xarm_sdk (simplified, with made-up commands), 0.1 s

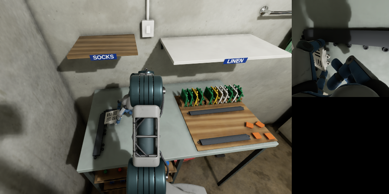R 576 183 851, -1 30 -95, -72 -66 -20, 35, tips 0 -70 158, -23 0 96, 0 -16 125, -75 0 160. Base. Camera 22 151 1495, 73 -11 -67, -15 -99 0
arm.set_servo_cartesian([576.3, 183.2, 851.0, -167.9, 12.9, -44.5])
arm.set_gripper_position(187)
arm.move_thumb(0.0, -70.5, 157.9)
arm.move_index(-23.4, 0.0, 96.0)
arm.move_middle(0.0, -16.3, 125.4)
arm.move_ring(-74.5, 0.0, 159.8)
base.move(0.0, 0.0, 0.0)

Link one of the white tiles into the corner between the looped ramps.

arm.set_servo_cartesian([576.9, 181.0, 843.2, -164.8, 15.6, -42.8])
arm.set_gripper_position(109)
arm.move_thumb(0.0, -58.7, 158.6)
arm.move_index(-23.2, 0.0, 97.9)
arm.move_middle(0.0, -19.6, 120.8)
arm.move_ring(-56.6, 0.0, 161.2)
base.move(0.2, 0.0, 0.0)
